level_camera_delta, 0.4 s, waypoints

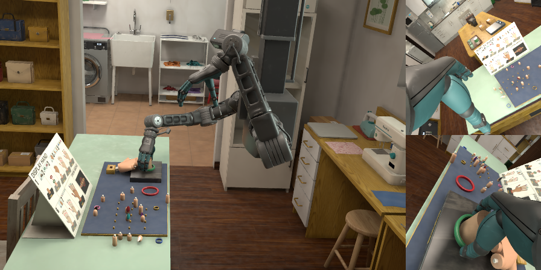R -210 922 1965, -4 100 -1, -18 -2 -98, 71, tips 16 5 124, 21 91 125, 4 92 125, -12 87 122. L 14 418 1413, 0 100 0, 100 0 7, 96, tips 15 12 123, 21 -106 124, 4 -106 125, -13 -107 122. Base. Camera 980, 2 35 94, 100 -7 0

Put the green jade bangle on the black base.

R499505500500500500485t500518499i500489500m500493500r500500500 L500500500 B500500500
